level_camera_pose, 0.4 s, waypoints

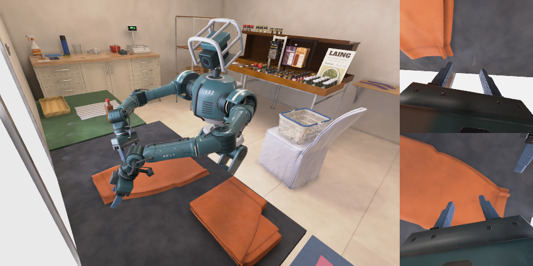R -282 571 700, 27 91 -31, -47 -15 -87, 58. L -289 591 507, -46 88 -6, 28 8 -95, 64. Base. Camera 1487, 2 51 86, 100 -5 0
R429643425527591469453485413058 L428648377454588494528508405064 B500500500

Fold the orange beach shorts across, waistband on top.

R410649425522587456417493444058 L422652383450587504508510401063
